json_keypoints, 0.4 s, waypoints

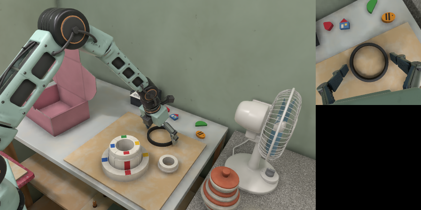R 650 112 23, 36 7 -93, 18 -98 0, 138. Camera 98 -525 711, 53 65 -54, 79 -61 5
{"arm": {"points": [606.4, 104.1, 134.5, 635.4, 190.1, 23.1, 663.9, 34.6, 22.6]}}

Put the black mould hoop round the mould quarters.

{"arm": {"points": [605.8, 104.3, 132.7, 639.0, 170.4, 21.3, 659.3, 54.1, 20.9]}}
